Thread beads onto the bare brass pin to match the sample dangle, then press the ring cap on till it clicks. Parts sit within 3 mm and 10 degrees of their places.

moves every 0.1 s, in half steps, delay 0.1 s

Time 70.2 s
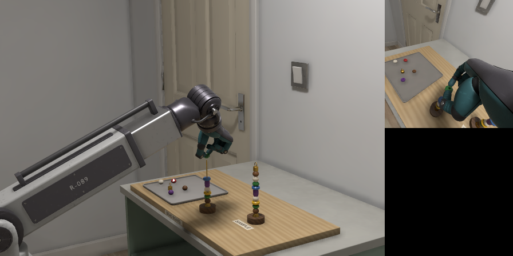C513 R507610640473594520562501578000t518534604i519560604m507533573r492529567l483530559e485574596

R502502499
R500506500
R500508500
R502510499
R502510499
R502512499
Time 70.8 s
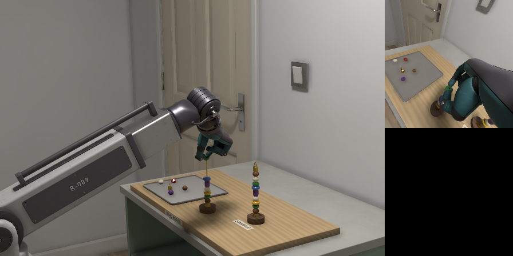C513 R506612640473594520562501578000t518534604i519560604m507533573r492529567l483530559e485576596

R503518501
R503526501
R502536499
R502544499
R502540499
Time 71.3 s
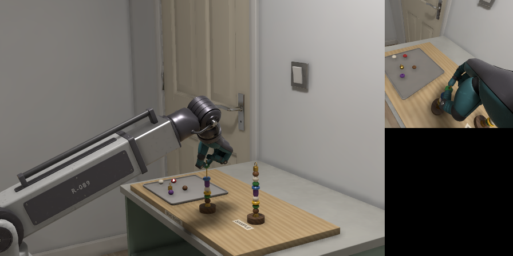C513 R506620640473594520562501578000t518534604i519560604m507533573r492529567l483530559e485582596

R502528499
R502514499
hold
hold
hold
R502502499t499501499i500497499
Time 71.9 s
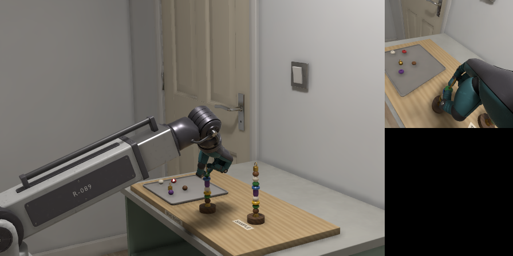C513 R506624640473594520562501578000t518534604i519560604m507533573r492529567l483530559e484586596

Rt500500499i500501500r500500501
Rt500499500r500500501
R502496499i500501500r500500499
R502486499t500498500i500501500r500500499
R501472502t500496500i499504500m500501503r500500503l500500502
